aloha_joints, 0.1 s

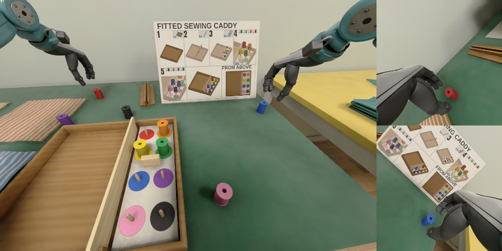R joints 133 54 -82 95 -99 79 -146, 682 -281 876, 0 0 -100, 99 13 0, 47, tips 15 16 125, 21 78 126, 4 78 125. L joints 132 40 -83 49 79 -74 13, 789 396 878, 0 0 -100, -100 -9 0, 47, tips 15 -16 125, 21 -77 126, 4 -78 126. Torso joints 21. Base. Head 0 42. Camera 303 0 1070, 74 0 -67, 0 -100 0
[2.297, 0.702, -1.449, 0.849, 1.380, -1.289, 0.234, 0.49, 0.015, -0.016, 0.125, 0.021, -0.077, 0.126, 0.004, -0.078, 0.126, 2.318, 0.942, -1.435, 1.649, -1.729, 1.379, -2.551, 0.49, 0.015, 0.016, 0.125, 0.021, 0.078, 0.126, 0.004, 0.078, 0.125, 0.021, 0.000, 0.000, 0.000, 0.000, 0.732]

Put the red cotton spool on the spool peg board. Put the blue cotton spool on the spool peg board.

[2.293, 0.699, -1.449, 0.843, 1.380, -1.285, 0.231, 0.49, 0.015, -0.016, 0.125, 0.021, -0.077, 0.126, 0.004, -0.077, 0.125, 2.315, 0.941, -1.436, 1.647, -1.732, 1.375, -2.552, 0.49, 0.015, 0.016, 0.125, 0.021, 0.078, 0.126, 0.004, 0.078, 0.125, 0.021, 0.000, 0.000, 0.000, 0.000, 0.733]
